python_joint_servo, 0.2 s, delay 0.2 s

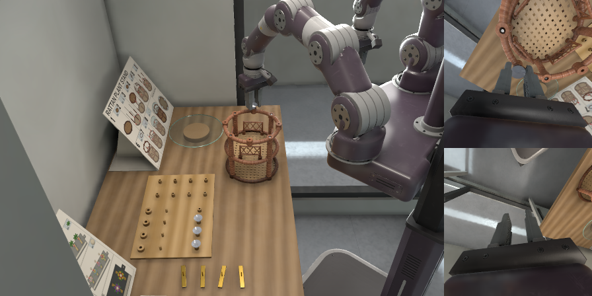R joints 21 -6 35 125 1 27 -1, 290 -274 308, 0 0 -100, 34 94 1, 29. L joints -22 48 21 66 0 45 3, 521 4 214, 0 0 -100, 32 95 0, 26. Torso joints 814. Base. Camera -238 949 1010, 54 -55 -63, -74 -67 -5
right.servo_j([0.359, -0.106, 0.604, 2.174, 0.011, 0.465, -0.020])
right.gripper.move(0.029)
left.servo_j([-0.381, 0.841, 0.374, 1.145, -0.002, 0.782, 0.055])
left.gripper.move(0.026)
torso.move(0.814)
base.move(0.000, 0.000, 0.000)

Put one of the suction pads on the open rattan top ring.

left.servo_j([-0.382, 0.844, 0.372, 1.142, -0.002, 0.784, 0.056])
left.gripper.move(0.042)
base.move(0.000, 0.000, 0.001)
